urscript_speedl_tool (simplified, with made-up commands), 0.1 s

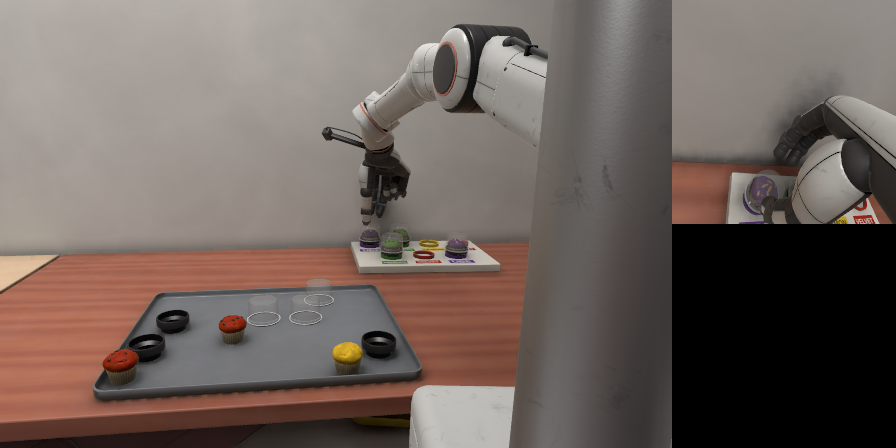R 92 235 1156, -9 99 13, 36 -9 93, 53, tips 21 29 177, 34 104 178, 9 103 178, -14 57 94, -30 56 85. Base. Camera 1143, 0 22 97, 100 0 0

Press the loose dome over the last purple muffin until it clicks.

speedl(in_tool([0.000, -0.004, 0.002, 0.08, 0.05, -0.14]), a=5)
rq_move(155)
set_thumb([0.000, 0.000, 0.000])
set_index([0.000, 0.000, 0.000])
set_middle([0.000, 0.000, 0.000])
set_ring([0.000, 0.000, 0.000])
set_little([0.000, 0.000, 0.000])
set_base([0.000, 0.000, 0.00])
